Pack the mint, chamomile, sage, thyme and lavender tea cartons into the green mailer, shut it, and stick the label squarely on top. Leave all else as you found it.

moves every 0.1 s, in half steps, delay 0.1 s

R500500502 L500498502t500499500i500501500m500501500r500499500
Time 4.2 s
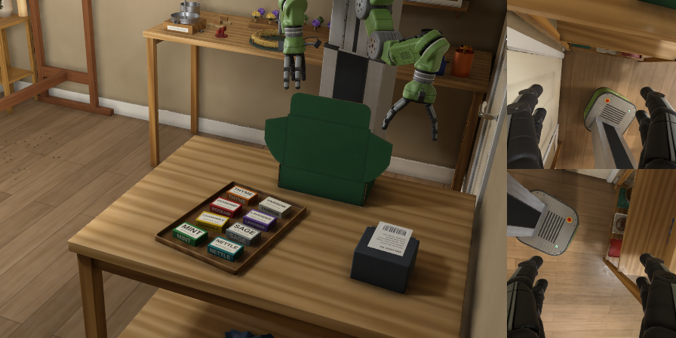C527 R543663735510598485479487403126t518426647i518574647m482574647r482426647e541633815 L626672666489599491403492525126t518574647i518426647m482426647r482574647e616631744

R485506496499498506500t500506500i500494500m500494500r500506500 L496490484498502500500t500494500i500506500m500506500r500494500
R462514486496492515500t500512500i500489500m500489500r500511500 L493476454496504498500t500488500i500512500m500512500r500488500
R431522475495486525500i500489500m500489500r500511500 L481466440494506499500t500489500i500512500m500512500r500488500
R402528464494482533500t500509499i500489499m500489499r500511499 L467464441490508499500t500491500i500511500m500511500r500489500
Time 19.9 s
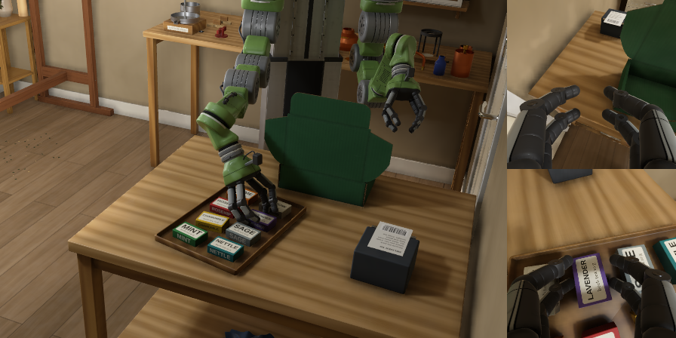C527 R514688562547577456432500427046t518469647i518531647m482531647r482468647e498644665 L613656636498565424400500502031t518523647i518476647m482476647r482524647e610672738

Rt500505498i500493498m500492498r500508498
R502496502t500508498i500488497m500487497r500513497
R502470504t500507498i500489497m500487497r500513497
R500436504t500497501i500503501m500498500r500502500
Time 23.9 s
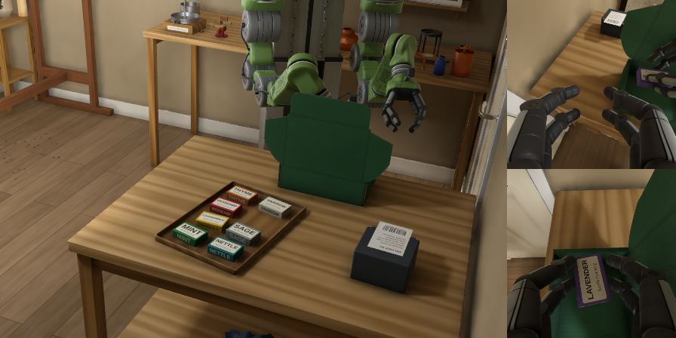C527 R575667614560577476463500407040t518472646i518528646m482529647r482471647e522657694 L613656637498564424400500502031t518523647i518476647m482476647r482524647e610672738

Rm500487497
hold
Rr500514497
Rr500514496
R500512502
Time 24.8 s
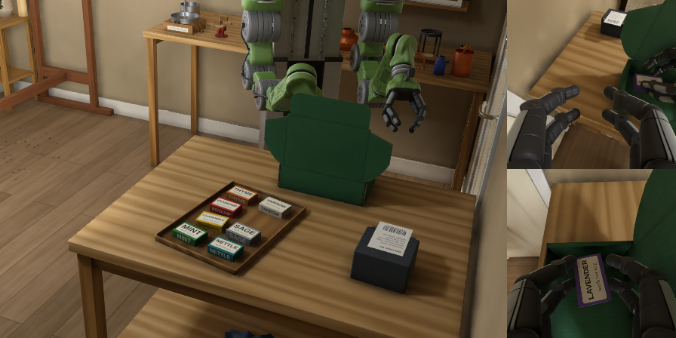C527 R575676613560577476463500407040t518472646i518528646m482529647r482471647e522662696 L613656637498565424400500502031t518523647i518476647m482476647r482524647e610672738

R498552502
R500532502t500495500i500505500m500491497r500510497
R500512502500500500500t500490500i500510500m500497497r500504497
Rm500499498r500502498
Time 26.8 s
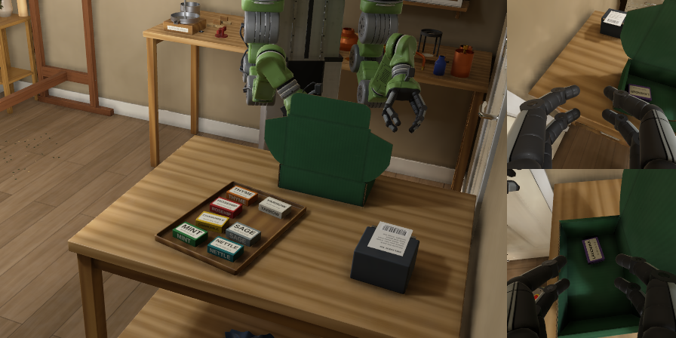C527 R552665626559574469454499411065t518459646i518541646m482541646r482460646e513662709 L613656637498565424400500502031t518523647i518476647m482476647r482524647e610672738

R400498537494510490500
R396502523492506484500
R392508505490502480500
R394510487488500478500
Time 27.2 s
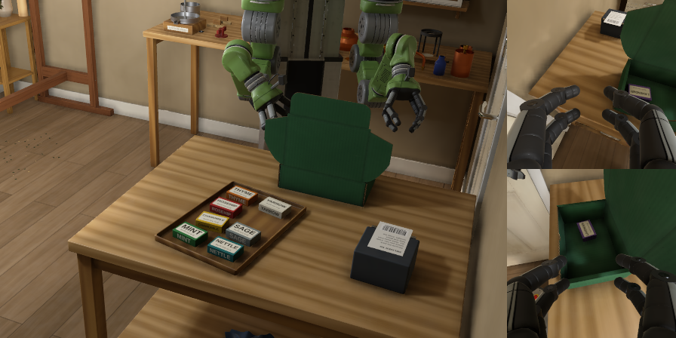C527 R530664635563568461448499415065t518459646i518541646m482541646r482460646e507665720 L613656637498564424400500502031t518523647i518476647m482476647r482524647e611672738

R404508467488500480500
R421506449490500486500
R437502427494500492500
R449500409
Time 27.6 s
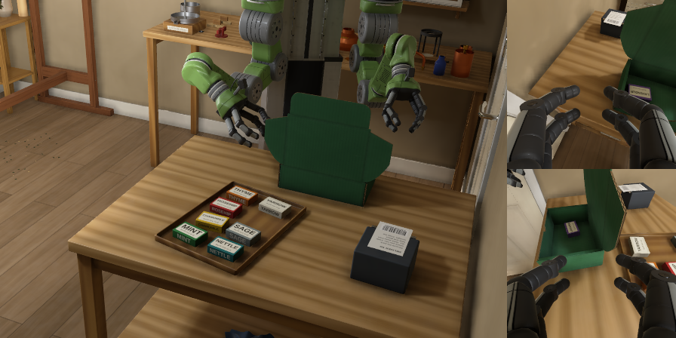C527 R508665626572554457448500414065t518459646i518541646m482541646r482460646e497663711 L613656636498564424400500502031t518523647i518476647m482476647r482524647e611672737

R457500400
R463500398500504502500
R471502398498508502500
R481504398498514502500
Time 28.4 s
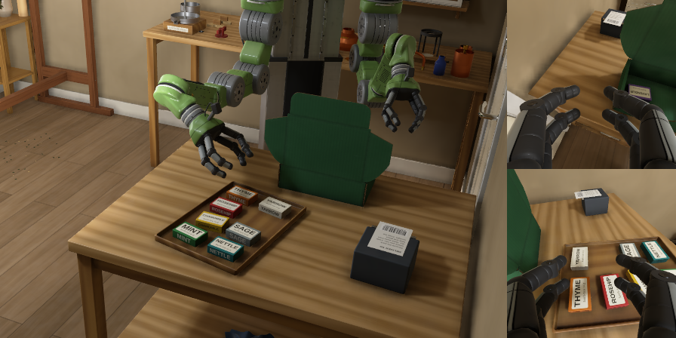C527 R497667584567553449439501421066t518459646i518541646m482541646r482460646e487654684 L613656636498564424400500502031t518523647i518476647m482476647r482524647e610672738

R519514398498534502500
R519514398498534502500
R521514400498534502500
R519512416498528502500
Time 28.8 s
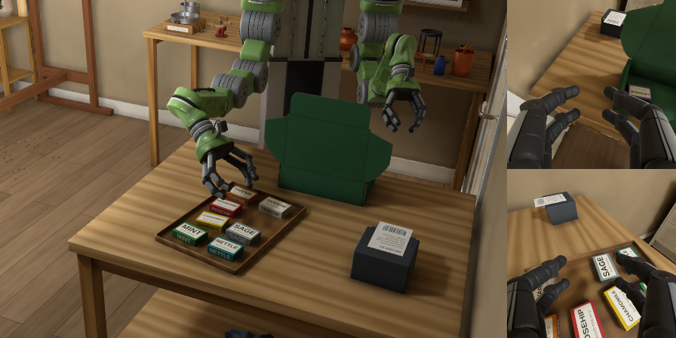C527 R500671559552553433421501439066t518459646i518541646m482541646r482460646e492650672 L613656636499564424400500502031t518523647i518476647m482476647r482524647e610672738

R512506456498516502500
R506500488
hold
hold
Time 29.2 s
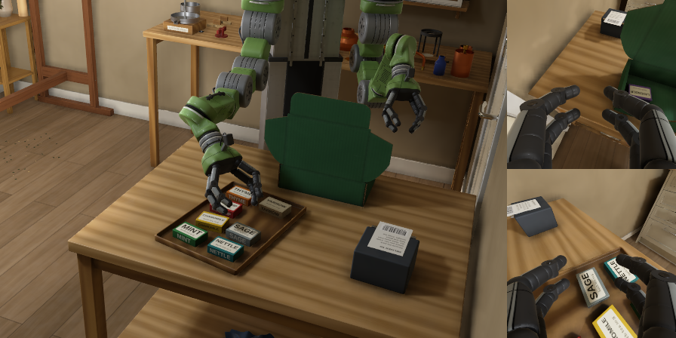C527 R501672550545553429416500446066t518459646i518541646m482541646r482460646e493648669 L613657636498565424400500502031t518523647i518476647m482476647r482524647e610672738

hold
hold
R504498502
hold
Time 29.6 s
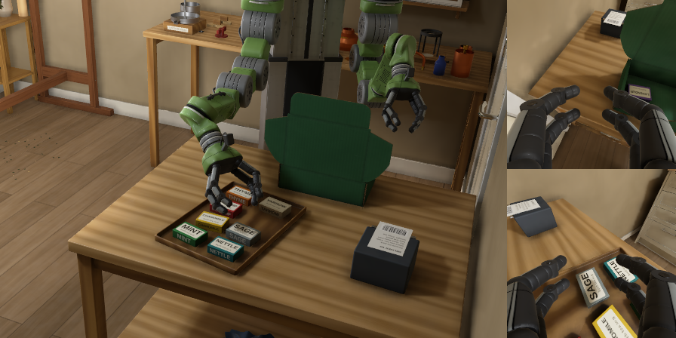C527 R501672550545553428415500447066t518459646i518541646m482541646r482460646e493648669 L613656636498565424400500502031t518523647i518476647m482476647r482524647e610672738

R504496504
hold
R502498502
R502500500
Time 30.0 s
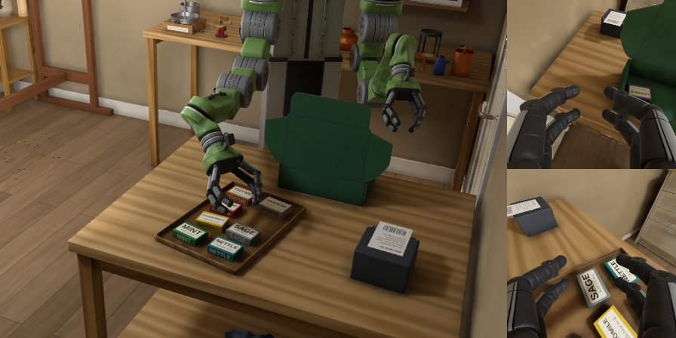C527 R502672550545553428415500447066t518459646i518541646m482541646r482460646e494649669 L613656637498564424400500502031t518523647i518476647m482476647r482524647e610672738

R508524492
R516556482
R514562484
R506546492
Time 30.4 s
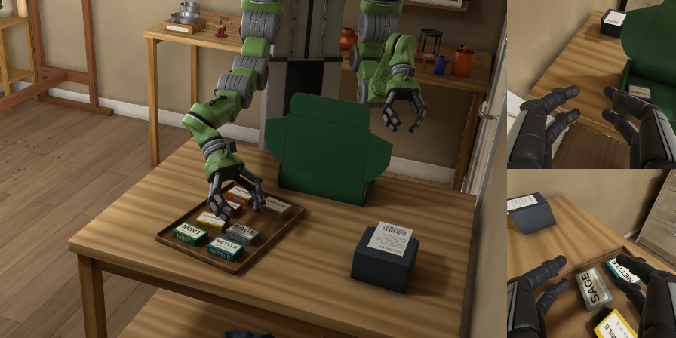C527 R504678548545553428415500447066t518459646i518541646m482541646r482460646e494649668 L613656637498564424400500502031t518523647i518476647m482476647r482524647e610672738

R502534498
R502530502
R502516504
hold
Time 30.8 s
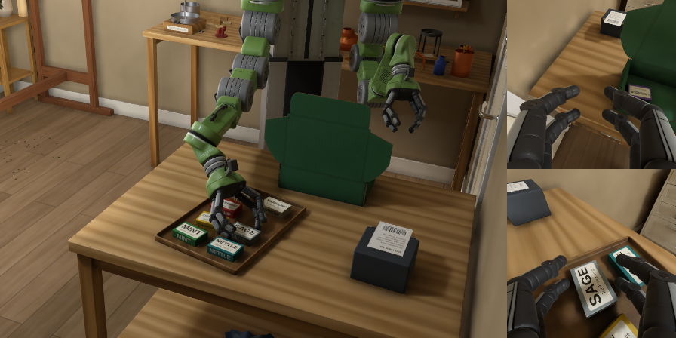C527 R504687546545553428415500447066t518459646i518541646m482541646r482460646e494651666 L613656636498565424400500502031t518523647i518476647m482476647r482524647e610672738

R500498502
Rt500502500i500498500m500498500r500502500
Rt500507500i500493500m500493500r500507500
Rt500512500i500488500m500488500r500512500
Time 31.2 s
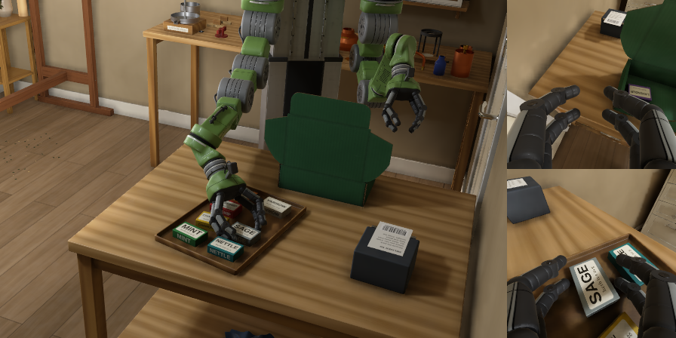C527 R504688546545553428415500447064t518460646i518540646m482540646r482460646e494651666 L613656636498565424400500502031t518523647i518476647m482476647r482524647e610672738

Rt500508500i500492500m500492500r500507500
Ri500494499m500494499r500506499
Rt500505499i500491498m500490498r500510498
Rt500507498i500488497m500487497r500513497
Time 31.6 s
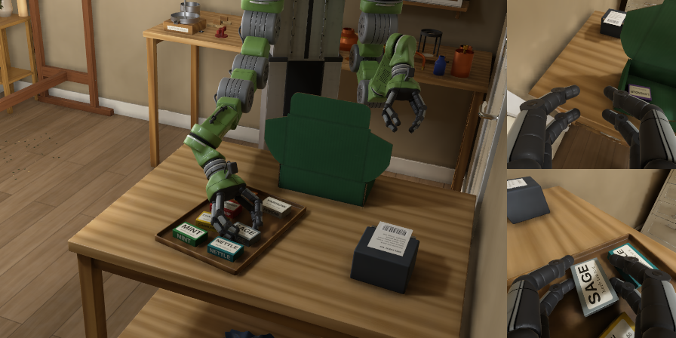C527 R504688546545553428415500447046t518469646i518531646m482532646r482468646e494651666 L613656636498565424400500502031t518523647i518476647m482476647r482524647e610672738

Ri500490498
Rt500507499i500492499m500486497r500515497
hold
R502494504t500503500
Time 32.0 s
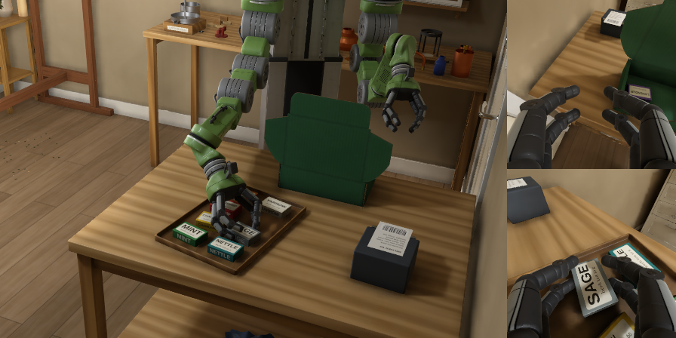C527 R504688546545553428415500447025t518478645i518519644m482530646r482470646e495651666 L613656636498565424400500502031t518523647i518476647m482476647r482524647e610672738

R502470504t500493502i500509503m500497501r500503501
R502438504i500510503
R500428520500498500500r500504500
R498440544500494500500m500495500r500506499
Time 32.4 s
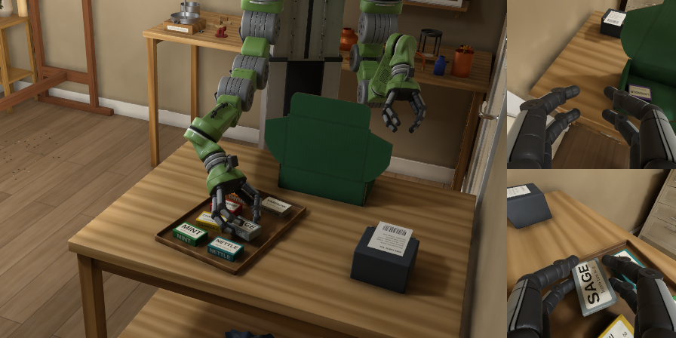C527 R504682546545553428415500447034t518474646i518524646m482531647r482469647e495650667 L613656636498565424400500502031t518523647i518476647m482476647r482524647e610672738

R495460574500488500500
R493476598500482500500m500494500r500507499
R491486610500480498500m500493499
R491486612502478498500r500508498
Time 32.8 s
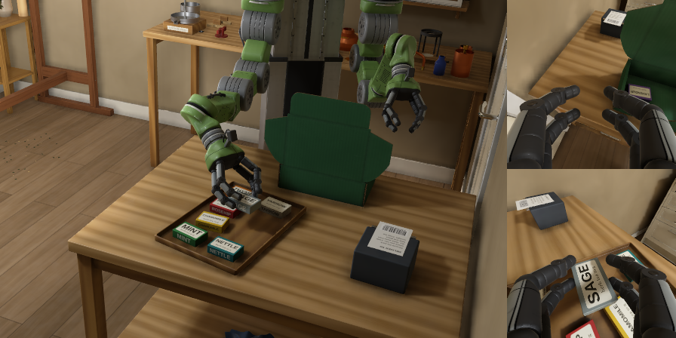C527 R503673561550553431419499441039t518472646i518527647m482531648r482469647e494654677 L613656636498565424400500502031t518523647i518476647m482476647r482524647e610672738

R493486612502478500500m500492498r500508498
R493486614500478500500m500492498r500509498
R493488614500478498500m500491498r500509498
R491486614502478498500r500510498
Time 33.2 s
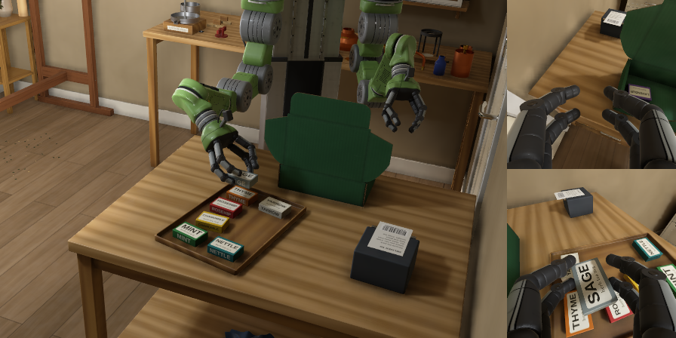C527 R502670585559553439429499430039t518472646i518527647m482530647r482469647e493661691 L613656636498565424400500502031t518523647i518476647m482476647r482524647e610672738

R491486612502478500500m500491498
R493486612502478500500m500490498r500511498
R499488610502478500500r500511497e505504552
R507488606500480500500m500489497r500512497e509514550
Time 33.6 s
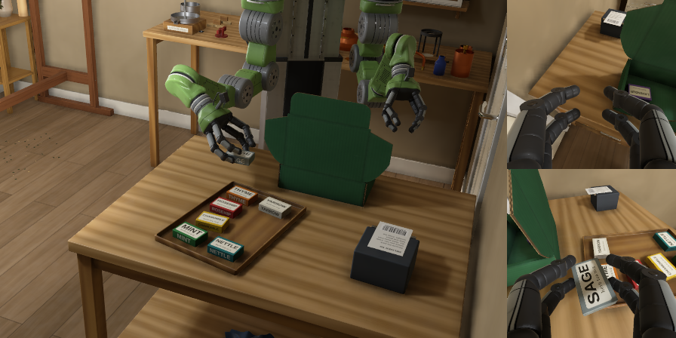C527 R500667609567553448439499421039t518472646i518527647m482530647r482469647e493662704 L613656637498565424400500502031t518523647i518476647m482476647r482524647e610672738

R533492594500484498500
R561496579502488498500r500513497
R583498559502484500500m500488497
R594500539502474500500r500514497
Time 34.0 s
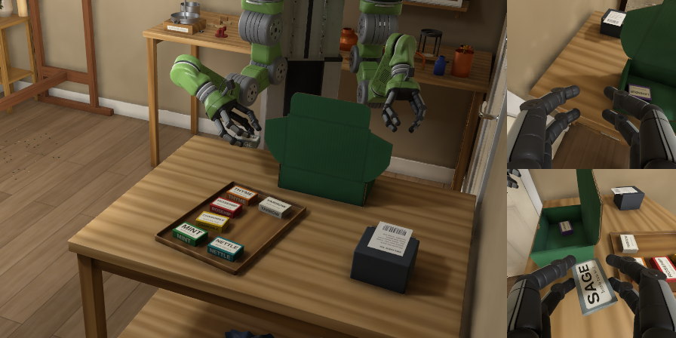C527 R506665629572553455447499415039t518472646i518527647m482530647r482470647e499665716 L613656637499565424400500502031t518523647i518476647m482476647r482524647e611672737

R596500523502466498500
R596502511502466498500m500487497r500514496
R594500501500472500500r500515496
R592500493500482500500
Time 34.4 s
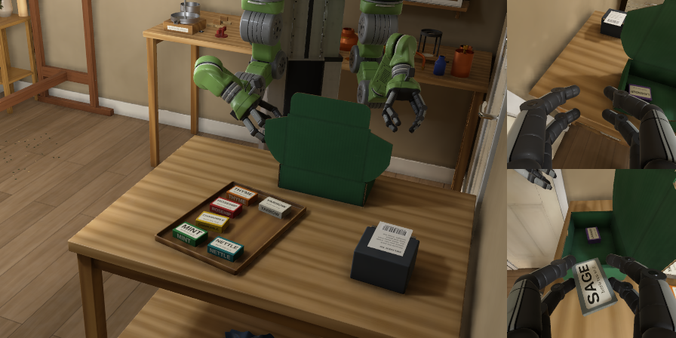C527 R527665635580553471466500406039t518472646i518527647m482530647r482470647e504664718 L613656636498565424400500502031t518523647i518476647m482476647r482524647e611672737

R590500481500494498500m500486497r500515496
R588500469500506498500r500516496
R584502459498514500500m500485497
R582502455498518500500
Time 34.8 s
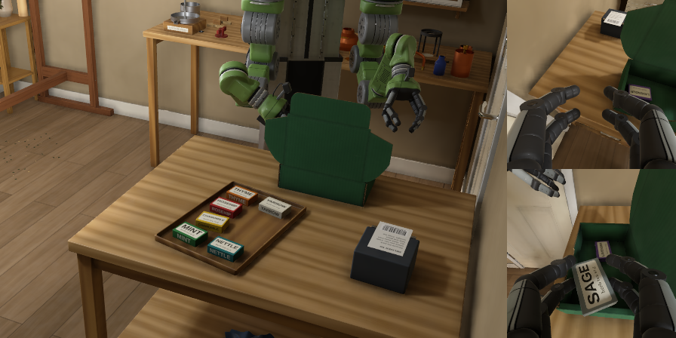C527 R546666631581553476472501404039t518472646i518527647m482530647r482470647e508666714 L613656637498564424400500502031t518523647i518476647m482476647r482524647e610672737

R582502455498520498500r500517496
R582502455498520498500m500484496
R582502455500520500500r500518495
R580502455500520500500
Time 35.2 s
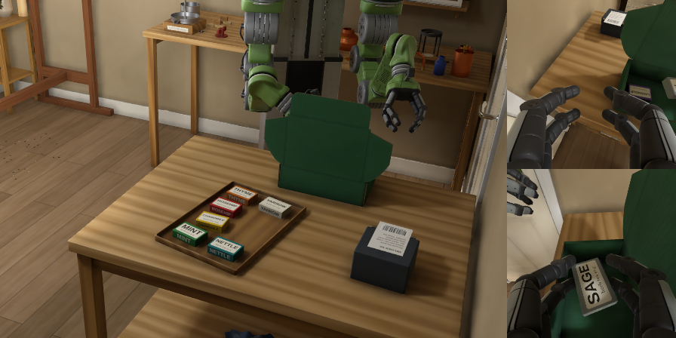C527 R566666619577553465458500409039t518472646i518527647m482530647r482470647e515668709 L613656637498565424400500502031t518523647i518476647m482476647r482524647e610672737

R554500471498514498500m500483496
R520500490r500518495
Rm500482496r500519495
hold
